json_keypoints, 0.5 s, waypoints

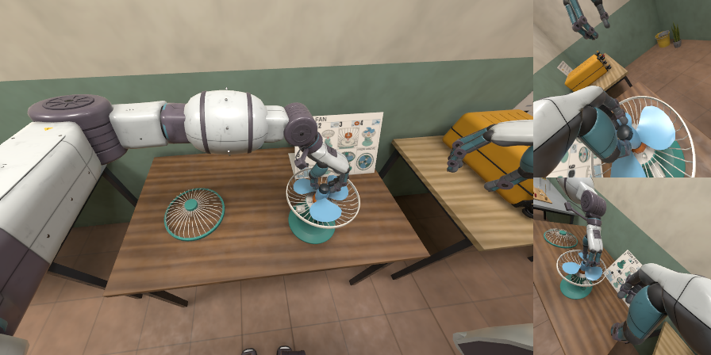R 425 -512 421, 0 1 -100, 87 49 1, 54, tips 21 21 153, 34 95 155, 9 95 154. L 535 -223 258, 0 0 -100, 6 100 0, 33, tips 21 -32 153, 34 -85 155, 8 -85 154. Camera 168 -6 760, 64 -5 -77, -7 -100 0
{"right": {"points": [424.8, -513.1, 540.8, 392.7, -529.8, 420.6, 457.0, -493.6, 421.0], "thumb": [21.0, 20.9, 153.1], "index": [34.1, 95.0, 154.8], "middle": [9.0, 95.4, 154.3]}, "left": {"points": [535.0, -223.0, 377.7, 536.4, -196.2, 257.8, 533.3, -248.8, 257.6], "thumb": [21.5, -31.6, 152.7], "index": [34.1, -84.7, 154.6], "middle": [8.4, -84.7, 153.8]}}

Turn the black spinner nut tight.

{"right": {"points": [425.0, -512.7, 541.0, 392.7, -529.7, 420.8, 457.3, -493.3, 421.2], "thumb": [21.2, 21.2, 153.0], "index": [34.1, 94.5, 154.8], "middle": [9.0, 94.9, 154.2]}, "left": {"points": [533.0, -221.4, 376.2, 515.8, -201.2, 256.1, 550.4, -242.9, 256.4], "thumb": [21.5, -30.6, 153.7], "index": [34.1, -84.6, 154.5], "middle": [9.4, -85.7, 154.8]}}
